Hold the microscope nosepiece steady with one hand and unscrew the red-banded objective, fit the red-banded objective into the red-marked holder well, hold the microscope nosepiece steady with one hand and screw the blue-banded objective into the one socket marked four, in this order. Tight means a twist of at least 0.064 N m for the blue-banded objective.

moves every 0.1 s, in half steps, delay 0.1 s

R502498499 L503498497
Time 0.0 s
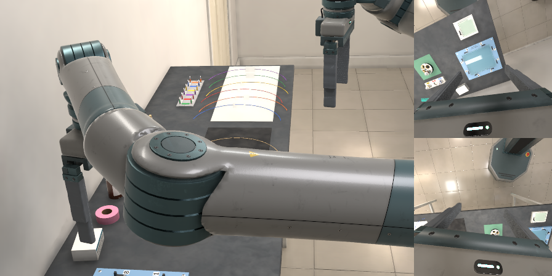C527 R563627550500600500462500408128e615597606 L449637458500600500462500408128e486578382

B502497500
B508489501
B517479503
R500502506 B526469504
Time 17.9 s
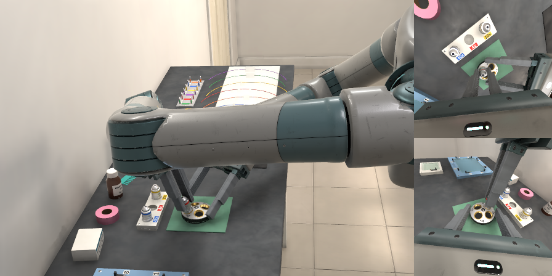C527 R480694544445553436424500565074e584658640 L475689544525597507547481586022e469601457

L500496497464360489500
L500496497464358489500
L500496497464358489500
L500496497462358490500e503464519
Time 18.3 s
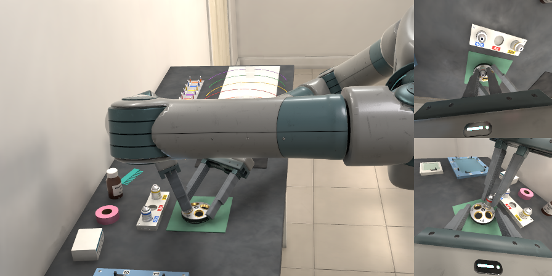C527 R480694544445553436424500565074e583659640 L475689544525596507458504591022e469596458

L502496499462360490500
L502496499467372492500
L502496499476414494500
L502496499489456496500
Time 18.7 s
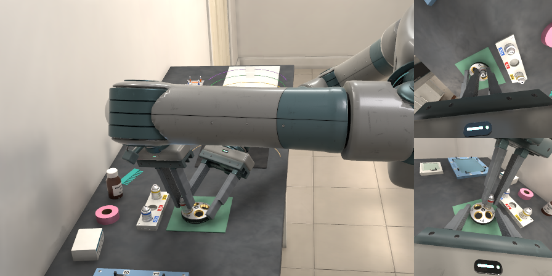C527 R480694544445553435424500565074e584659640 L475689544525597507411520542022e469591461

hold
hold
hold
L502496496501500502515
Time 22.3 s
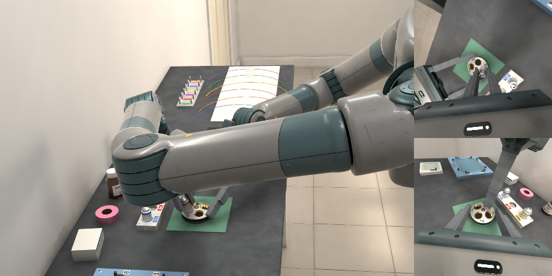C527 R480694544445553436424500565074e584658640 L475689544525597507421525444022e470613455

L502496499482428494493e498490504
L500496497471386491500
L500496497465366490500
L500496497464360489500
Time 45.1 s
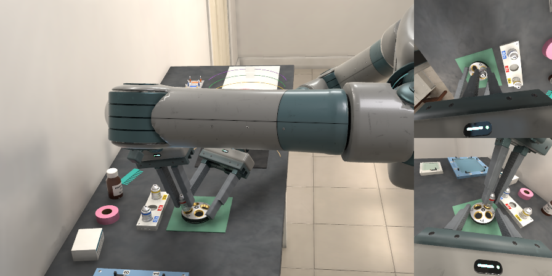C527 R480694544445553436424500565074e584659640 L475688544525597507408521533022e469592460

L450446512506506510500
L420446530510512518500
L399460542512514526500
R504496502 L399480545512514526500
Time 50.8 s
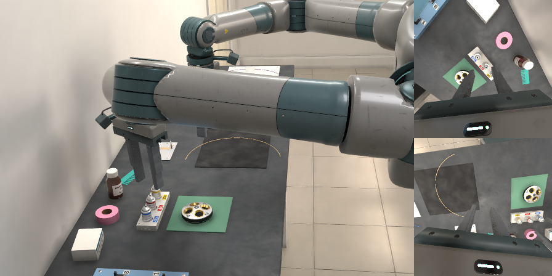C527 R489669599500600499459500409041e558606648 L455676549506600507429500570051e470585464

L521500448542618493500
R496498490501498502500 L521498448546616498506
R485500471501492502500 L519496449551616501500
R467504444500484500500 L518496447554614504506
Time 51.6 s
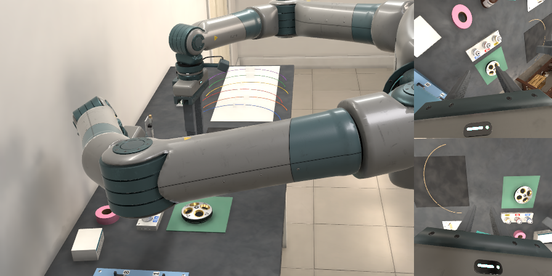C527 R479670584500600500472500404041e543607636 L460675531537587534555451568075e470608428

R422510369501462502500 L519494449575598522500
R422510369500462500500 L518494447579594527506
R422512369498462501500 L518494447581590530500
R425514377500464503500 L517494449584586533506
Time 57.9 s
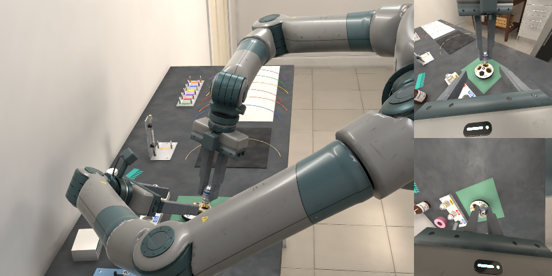C527 R488686548475597493576515437022e539616630 L473683539563553557567500426097e478639429

R502498499
L502498499
R502498496
hold
L502498499
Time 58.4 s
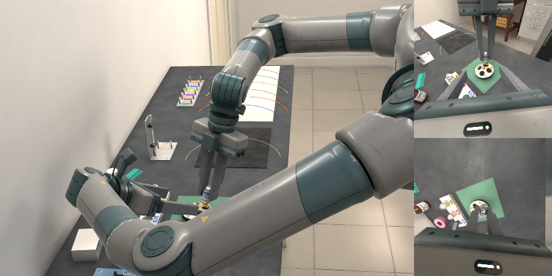C527 R488686548475597493576515437022e538616630 L473683539563553557567500426097e478640429

hold
hold
R502504499 L513514509498500501497
R497510497 L528530521498500501494
L540546531
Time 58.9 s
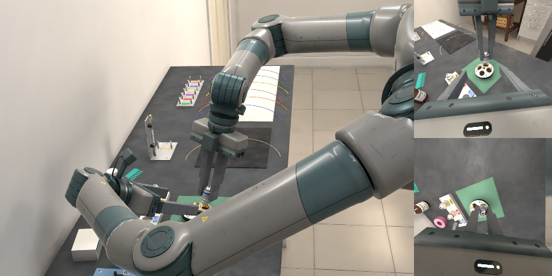C527 R487686548475597493576515437022e538616630 L473683539563553557567500426095e478640429

L543550534
R503500500 L542544533
R504498499501500502500 L538536528
L524522519
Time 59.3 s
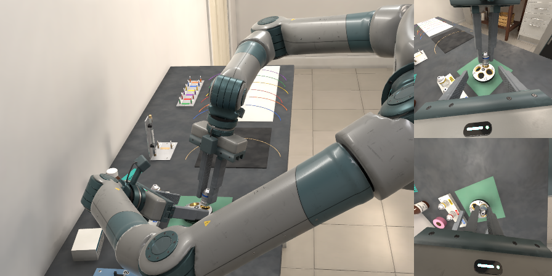C527 R487688547475597493576515437022e538617629 L479691544563553557567500426091e480644432

L513508509500500500497
hold
L503498500500500500493
hold
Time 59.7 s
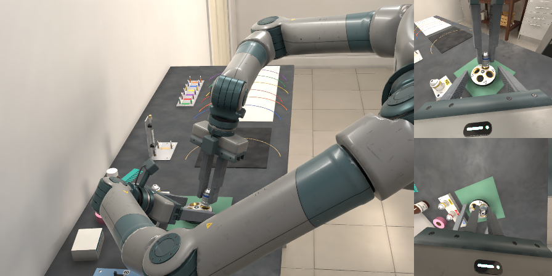C527 R487688547475597493576516437022e538617629 L482694546563553557567500426088e481646434

L502498499500500500493
hold
L502498499500500500493
hold
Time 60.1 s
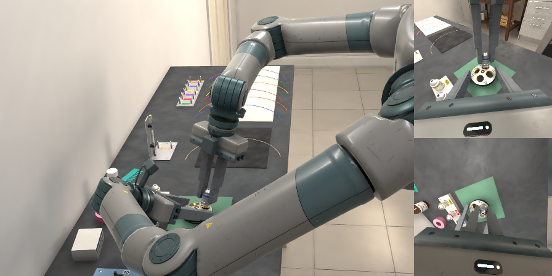C527 R487688547475597493576516437022e538617629 L482694546563553557567500426075e481646434

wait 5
L502498496
hold
hold
hold
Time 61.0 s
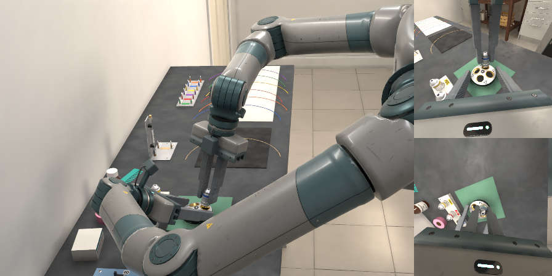C527 R487688547475597493576516437022e538617629 L482694546563553557567500426075e481647433

hold
R502500499 L503498500
R502502499
R502506499
R500506500
R500504500
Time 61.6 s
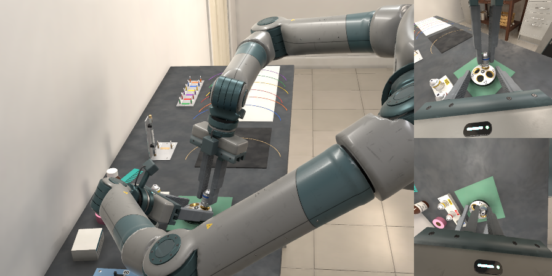C527 R487688547475597493576516437022e538617629 L482694546563553557567500426075e481647434

hold
hold
R500500500486548496505
R503500500474596494500
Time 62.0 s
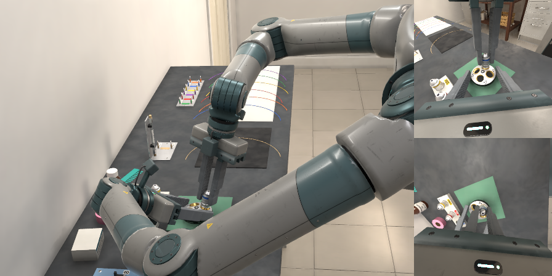C527 R487689547475597493576515437022e538617629 L482694546563553557567500426075e481646434

R503502500464634492500
R503502500462646490500
R503502500461650489500
R502502499461650489500e518574484
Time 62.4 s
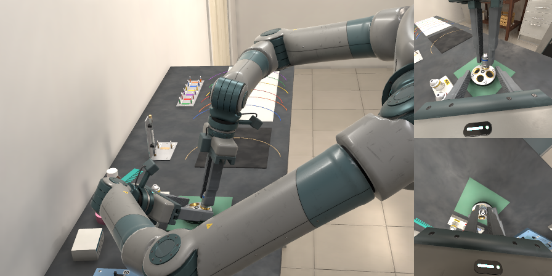C527 R487689547475597493514496401022e540625628 L482694546563553557567500426075e481646434

R502500499461650489500
R503500497461650489500
R503500497461650489500
R503500497461650489500
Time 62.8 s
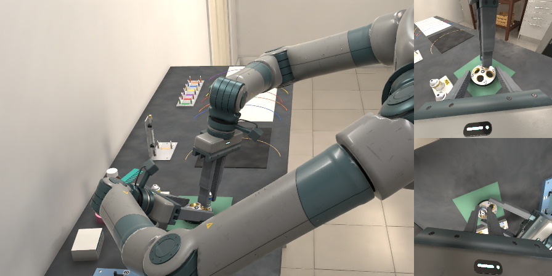C527 R487689547475597493426477437022e543639625 L482694546563553557567500426075e481646434

R503500497462650490500
R502500496462650490500e521580463
R500500497461650489500
R500500497461650489500
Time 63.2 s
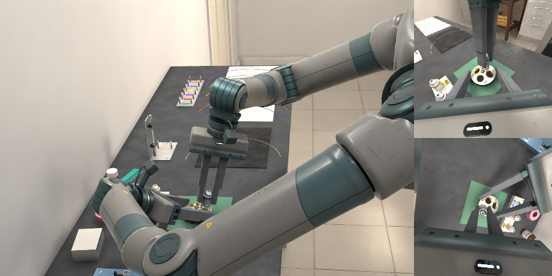C527 R487689547475597493403476510022e545647621 L482694546563553557567500426075e481646434

R500500497461648489500
R500500497461648489500e523576444
R499500498461650489500
R499500498461650489500
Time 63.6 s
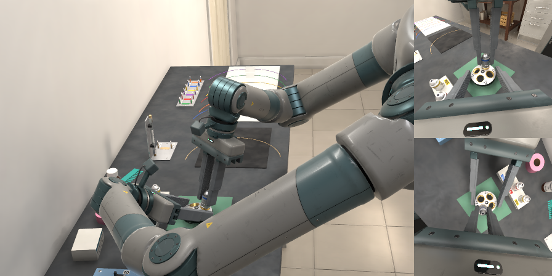C527 R487689547476597493446492584022e549660613 L482694546563553556567500426075e481646434

R500500500462648490500
R500500500462646490500e516544454
R500500500462644490500e509522477
R500500500462642490500e503506495
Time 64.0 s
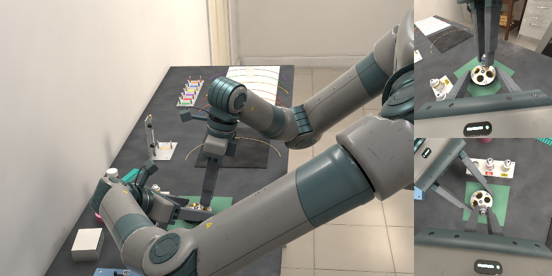C527 R487689547475597493528514595022e552671602 L482694546563554557567500426075e481646434

R500500500464642489500e502502499
R501500502464640489500e500500500
R501500502472610492500e501500502
R501500502483566496500
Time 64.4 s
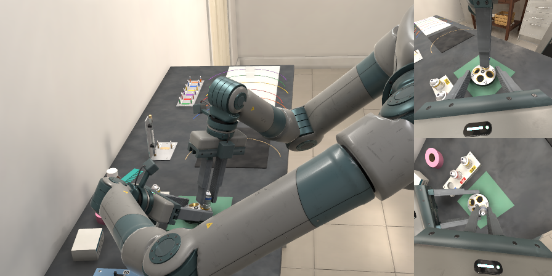C527 R487689547475597493588526540022e552672601 L482694546562553557567500426075e481646434

hold
hold
R500500500
hold
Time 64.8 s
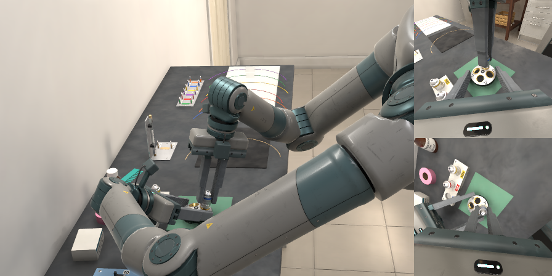C527 R487689547475596493594526522022e553672601 L482694546562554557567500426075e481646434

R500500500500500500515
R500500500500500500509
L503498500
hold
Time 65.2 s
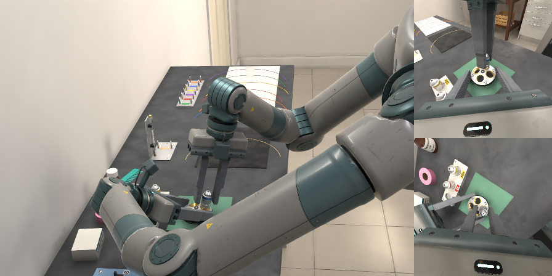C527 R486689547475597493594526522031e553672601 L482694546563553557567500426075e481646434

R503498500504486502500e494480524
R502496499515446505500e474422580
R501498502525404507500e463378614
R504498505532374509500
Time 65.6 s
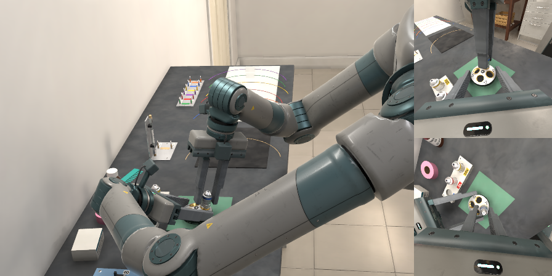C527 R486689546474596493589526538031e551669605 L482694546563553557567500426075e481646434

R505500503533360508500
R506498500535354510500
R503498500536354511500
R503498500536354511500
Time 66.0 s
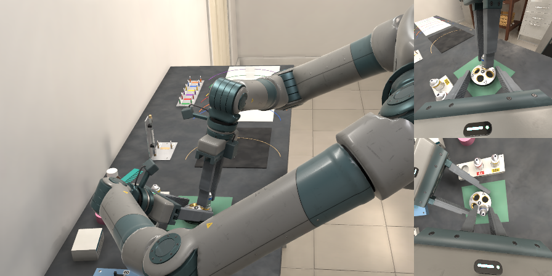C527 R486689547475596493532515594031e546650620 L482694546563553557567500426075e481646434

R503498500538354510500
R503498500538354510500
R503498500538354510500
R503498500536356511500
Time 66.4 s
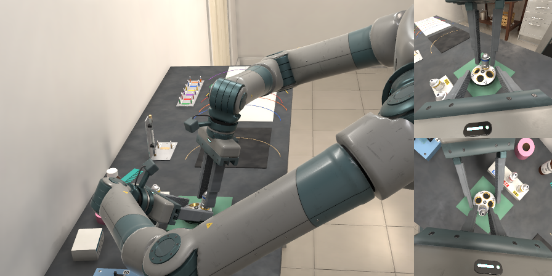C527 R486689547475597493450493586031e543639625 L482694546563553557567500426075e481646434

R501496502536356511500
R504498502536354511500e485432516
R503498500538354510500
R503498500538354510500
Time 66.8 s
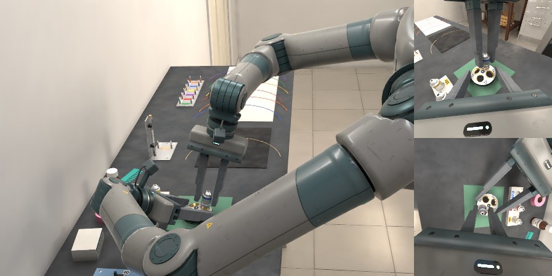C527 R487689547475596493403475505031e540625628 L482694546563553557567500426075e481646434

R502496499538354510500
R503496500536354511500
R503498500536354511500
R501498502536356511500
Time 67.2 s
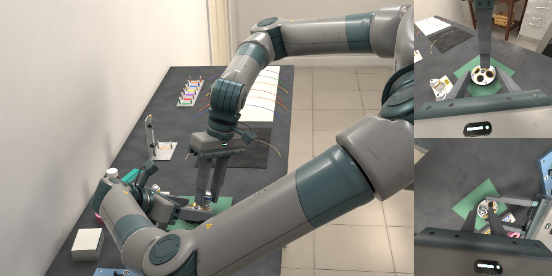C527 R486689547475596493428476434031e538617629 L482694546563553557567500426075e481647434

R503498500538356510500
R503498500539356511500e484440490
R503498500536364511496
R501498502525406507500
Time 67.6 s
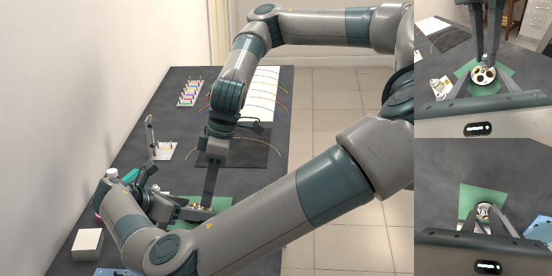C527 R486689547475596493513496401027e535605628 L482694546563553557567500426075e481646434

R503498500513450502496
hold
R501498502500498500496
hold
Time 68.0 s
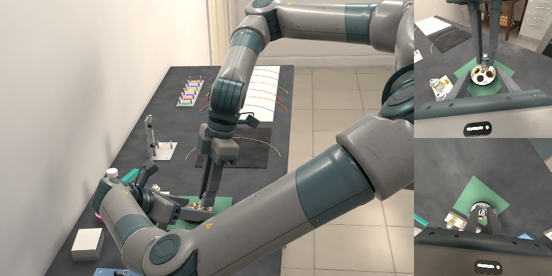C527 R487689547475597493535502406022e535603628 L482694546563553557567500426075e481646434

R501498502497512500496
R501498502486552496505
R501498502475598493500
R501498502465632490500
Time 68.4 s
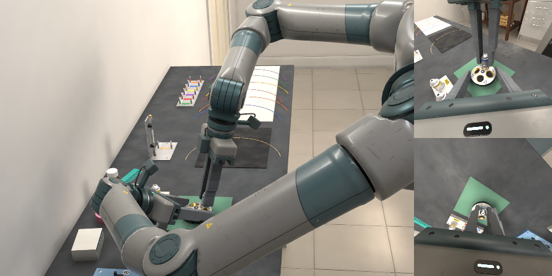C527 R486689547475597493511495401022e535606628 L482694546563553557567500426075e481646434

R503498500462644490500
R502498499462648490500
R502498499461648489500e511556498
R502498499461648489500
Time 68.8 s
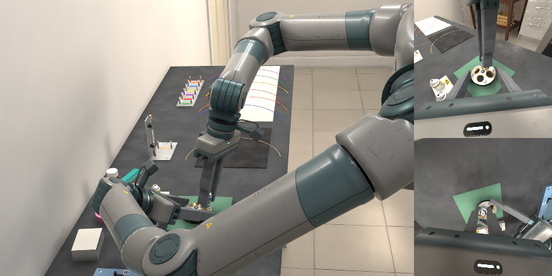C527 R487689547475597493441479422022e537614629 L482694546563553557567500426075e481646434

R502498499461648489500
R503498500462648490500
R502498499461650489500
R502498499461650489500
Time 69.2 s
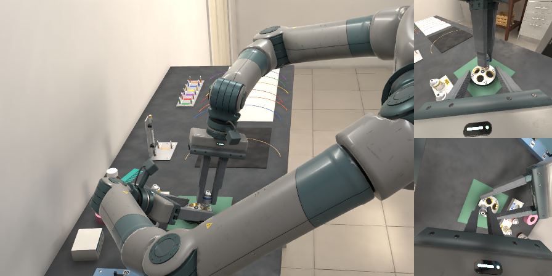C527 R487689547475597493404476511022e540626628 L482694546563553557567500426075e481646434

R502498499461648489500
R502498499462648490500
R500498500462648490500
R500498500461648489500
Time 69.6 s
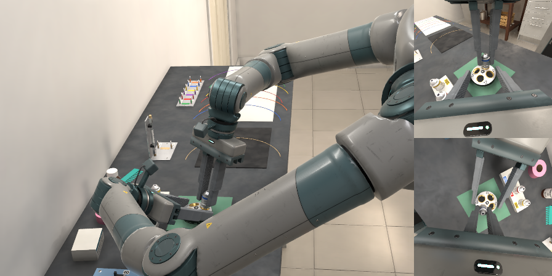C527 R487689547475597493438490578022e542634626 L482694546563553557567500426075e481646434

R500498500461648489500e517562477
R500498500462648490500
R502498499462648490500
R502498499462650490500
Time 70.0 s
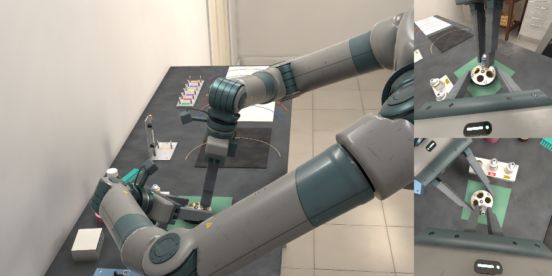C527 R486689547475597493530515594022e546648621 L482694546563553557567500426075e481646434

R500498500461650489500
R500498500461648489500
R501498502461648489500
R501498502462648490500
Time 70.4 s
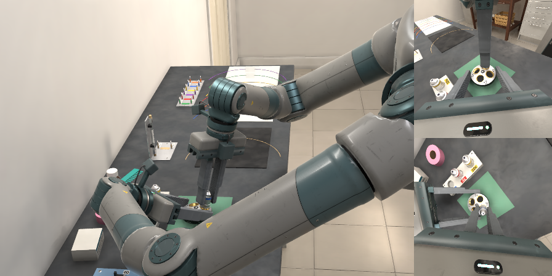C527 R486689547475597493586525543022e548657615 L482694546563553557567500426075e481646434

R503498500465638490500
R503498500476596494500
hold
R500498500496516498500
